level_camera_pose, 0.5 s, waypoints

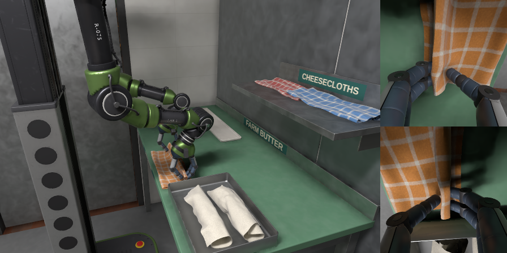R -30 565 857, 1 100 0, 95 -1 31, 9, tips 0 -13 145, 12 13 146, -12 13 146. L -104 565 1085, 1 100 1, -95 1 -31, 8, tips 0 12 145, 12 -12 146, -12 -12 146. Base. Camera 1393, 0 39 92, 100 1 0
R493641464501600500595499531009t500500500i500500500m500500500 L474641521501600501405501469008t500500500i500500500m500500500 B500500500

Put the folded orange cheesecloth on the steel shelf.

R501641467503600501595497531030t500489501i500510501m500510501 L482641524503600501405503469030t500511501i500489501m500490501
